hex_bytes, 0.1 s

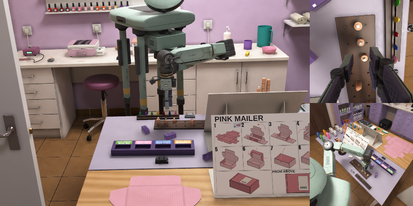R 38 716 1722, 1 100 0, 14 0 99, 27. Base. Camera 830, -1 38 93, 100 4 0

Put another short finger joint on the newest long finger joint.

83280387780480880DC73800800800
